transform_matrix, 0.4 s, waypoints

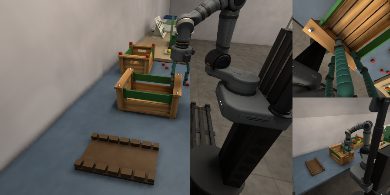R 392 10 945, 0 1 -100, 100 3 0, 74. Base. Camera 398 798 1361, 17 -81 -56, -97 -22 3
matrix: -0.028 1.000 -0.004 0.392 1.000 0.028 0.007 0.010 0.008 -0.004 -1.000 0.945; gripper: 0.074
base: 0.000 0.000 0.000

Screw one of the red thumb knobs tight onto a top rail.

matrix: -0.046 0.999 -0.001 0.400 0.999 0.046 0.009 -0.020 0.009 0.000 -1.000 1.002; gripper: 0.050
